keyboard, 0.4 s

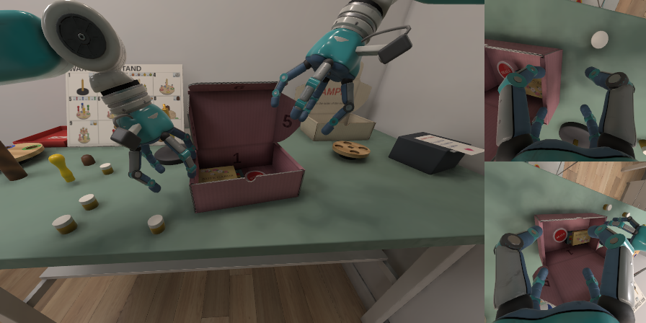R 107 73 300, -44 90 -9, -79 -34 51, 90, tips 0 -52 123, 51 0 123, 0 52 123, -52 0 123. L -137 177 272, 27 96 7, -44 19 -88, 87, tips 0 47 123, 47 0 123, 0 -54 123, -46 0 123. Base. Head -3 30. Camera 1103, 0 50 87, 100 0 0

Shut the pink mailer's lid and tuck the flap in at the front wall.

R> d1 L> f5 x16 middle 0 5 0
